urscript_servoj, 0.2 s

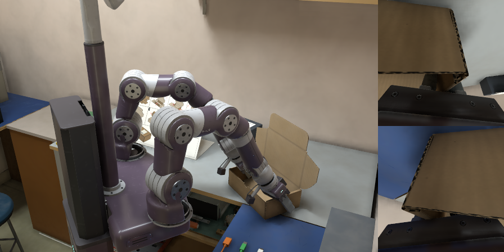R joints -10 6 78 66 -94 16 94, 516 -172 27, 53 -19 -82, -2 97 -24, 29. L joints -25 14 65 71 -83 21 100, 510 66 37, 54 15 -83, 0 98 18, 19. Torso joints 666. Camera -271 -989 874, 40 81 -44, 90 -44 -1
servoj([-0.1750, 0.1087, 1.3598, 1.1548, -1.6393, 0.2846, 1.6477]) # right
rq_move(177) # right
servoj([-0.4391, 0.2495, 1.1264, 1.2472, -1.4523, 0.3715, 1.7370]) # left
rq_move(203) # left
set_torso([0.666])

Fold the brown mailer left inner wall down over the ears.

servoj([-0.1708, 0.1142, 1.4022, 1.1038, -1.6704, 0.2889, 1.6746]) # right
servoj([-0.4517, 0.2749, 1.1376, 1.2189, -1.4648, 0.4187, 1.7481]) # left
rq_move(223) # left
